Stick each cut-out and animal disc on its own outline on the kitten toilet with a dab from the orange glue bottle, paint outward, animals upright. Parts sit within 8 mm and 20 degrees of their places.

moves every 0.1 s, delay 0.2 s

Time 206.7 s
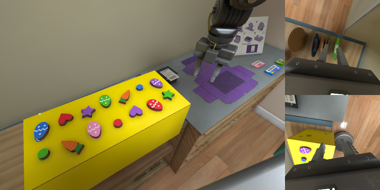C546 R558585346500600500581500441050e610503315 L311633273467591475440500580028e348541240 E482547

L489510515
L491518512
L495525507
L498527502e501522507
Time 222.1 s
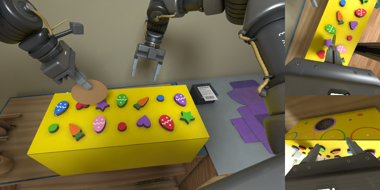C546 R496603363474584453594533508086e551524341 L460575325539591512529500404003e388500272 E482547

R486547496487495510500
R497542492489495509500
R502531492492497506500
R501517495495499503500
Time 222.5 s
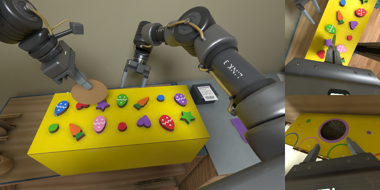C546 R487622363469570436588547509086e538547343 L460575325539591512529500404003e388500272 E482547

R500506498
R500502499500500500500
hold
hold
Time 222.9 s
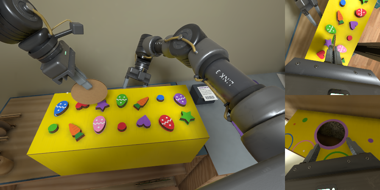C546 R488627361468566432586550508086e537553343 L460575325539591512529500404003e388500272 E482547

hold
L504494504500501500500
L511486510500502500500
L524474523500504500500
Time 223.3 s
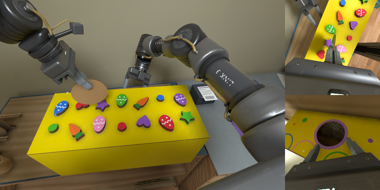C546 R488627362468566432586550508086e537552343 L461575326539591512529500404003e388500272 E482547

L537469535500506500500
L547479543500507500500
L551497547500508500500
L550522548500508500500
